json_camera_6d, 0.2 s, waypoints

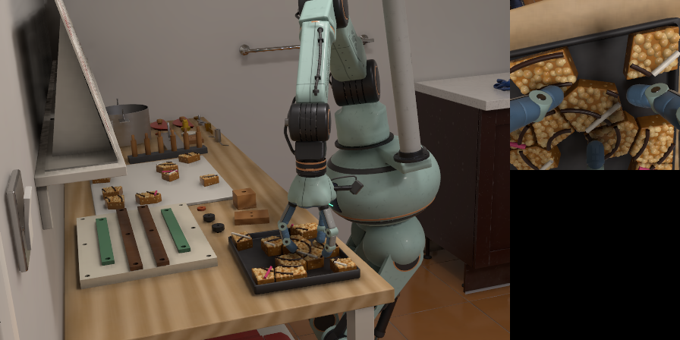R 118 150 1313, 5 96 27, -47 26 -84, 65, tips 0 -40 146, 35 20 147, -35 20 147. Base. Camera 1418, -6 -96 -28
{"arm": {"position": [0.118, 0.150, 1.313], "rotation": [0.883, 0.086, -0.461, -0.467, 0.263, -0.844], "gripper": 0.065, "thumb": [0.000, -0.040, 0.146], "index": [0.035, 0.020, 0.147], "middle": [-0.035, 0.020, 0.147]}, "base": [0.000, 0.000, 0.000]}

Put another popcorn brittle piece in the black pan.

{"arm": {"position": [0.115, 0.138, 1.315], "rotation": [0.881, 0.087, -0.465, -0.470, 0.263, -0.842], "gripper": 0.065, "thumb": [0.000, -0.040, 0.146], "index": [0.036, 0.020, 0.147], "middle": [-0.035, 0.021, 0.147]}, "base": [0.000, 0.000, 0.000]}
